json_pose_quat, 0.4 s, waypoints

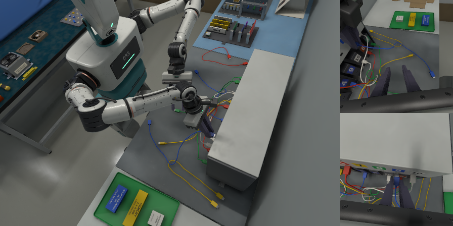R 603 -124 183, 38 -1 -93, -1 -100 1, 16. L 423 -58 178, 21 -53 -82, -93 -37 0, 37. Base. Camera 712 -481 968, -33 41 -85, 88 46 -13
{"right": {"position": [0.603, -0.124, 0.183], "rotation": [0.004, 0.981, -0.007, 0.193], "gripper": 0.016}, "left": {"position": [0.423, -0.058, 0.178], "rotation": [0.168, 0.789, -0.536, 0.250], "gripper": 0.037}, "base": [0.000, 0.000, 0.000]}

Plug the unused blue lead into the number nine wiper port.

{"right": {"position": [0.614, -0.122, 0.183], "rotation": [0.003, 0.981, 0.002, 0.193], "gripper": 0.000}}
